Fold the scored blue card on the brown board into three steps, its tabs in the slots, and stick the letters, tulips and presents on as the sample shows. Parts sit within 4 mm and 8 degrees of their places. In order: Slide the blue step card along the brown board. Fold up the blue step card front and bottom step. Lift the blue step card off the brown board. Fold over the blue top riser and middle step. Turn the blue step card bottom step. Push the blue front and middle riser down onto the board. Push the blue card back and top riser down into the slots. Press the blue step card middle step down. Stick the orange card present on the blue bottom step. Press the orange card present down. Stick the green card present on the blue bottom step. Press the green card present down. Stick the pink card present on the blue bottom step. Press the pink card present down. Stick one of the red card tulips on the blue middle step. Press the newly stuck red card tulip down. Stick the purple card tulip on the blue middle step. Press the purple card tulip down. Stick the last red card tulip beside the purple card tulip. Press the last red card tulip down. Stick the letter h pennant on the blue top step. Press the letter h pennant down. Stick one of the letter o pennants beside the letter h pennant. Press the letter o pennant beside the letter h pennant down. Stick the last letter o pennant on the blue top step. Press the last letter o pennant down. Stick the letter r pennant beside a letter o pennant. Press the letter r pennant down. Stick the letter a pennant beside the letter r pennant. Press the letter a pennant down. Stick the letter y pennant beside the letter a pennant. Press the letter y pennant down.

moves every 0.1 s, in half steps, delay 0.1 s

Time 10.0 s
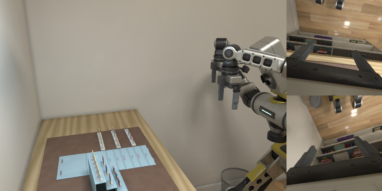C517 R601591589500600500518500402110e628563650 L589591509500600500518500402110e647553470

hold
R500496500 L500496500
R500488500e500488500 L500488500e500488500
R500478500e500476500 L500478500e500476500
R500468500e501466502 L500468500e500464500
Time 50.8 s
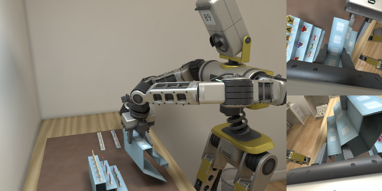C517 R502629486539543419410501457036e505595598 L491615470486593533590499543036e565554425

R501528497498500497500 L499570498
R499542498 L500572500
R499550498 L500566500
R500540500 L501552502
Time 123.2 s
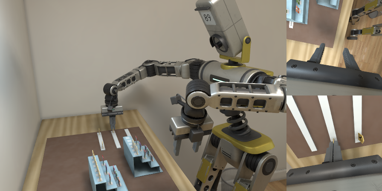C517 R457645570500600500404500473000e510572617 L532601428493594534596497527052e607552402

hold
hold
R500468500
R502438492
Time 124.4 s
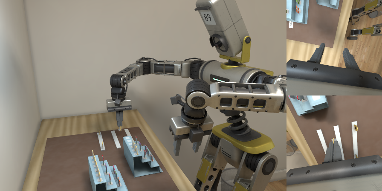C517 R474623525500600500404500472000e499565596 L532601428494594534596497527052e607552402

R544472382
R544474382
R544480382
R541486388
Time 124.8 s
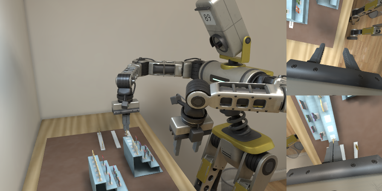C517 R483618503500600500404500472000e496563574 L532601428493594534596497527052e607552402

R526494431
R508498477
hold
R499502503
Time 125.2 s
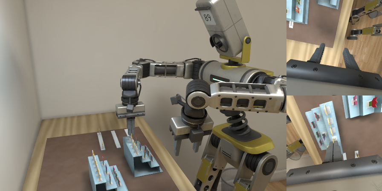C517 R486617494500600500404500472000e497563565 L532601428493594534596497527052e607552402

R500504500
R500518500500498500500
R498530501
R498528501
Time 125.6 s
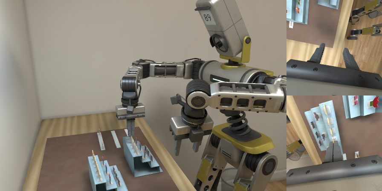C517 R486621494500600500404500471000e497564566 L532601428493594534596497527052e608552402

R498516501
hold
R500502500500500500510
R500500500500500500508
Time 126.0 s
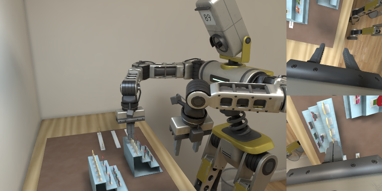C517 R486623494500600500404499471002e496565566 L532601428493594534596497527052e608552402

hold
hold
R500496500
R500482500
R503468501
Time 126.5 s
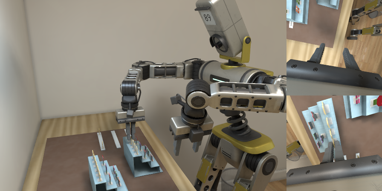C517 R486622494500600500404500471006e496565566 L532601428493594534596497527052e608552402

R508476502
R514494504
R510510501
R503518501
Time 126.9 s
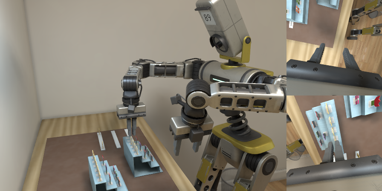C517 R488618495499600500404499471006e496564567 L532601428493594534596497527052e608552402

R500514500
hold
hold
R500488500
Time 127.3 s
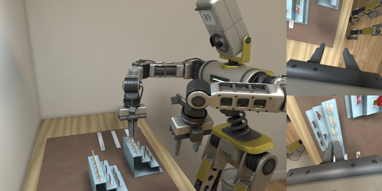C517 R488620495499600499404499471006e496564567 L532601428493594534596497527052e607552402

R494474506501500497503
R459480534500500500500
R424504565
R410538577500502500500
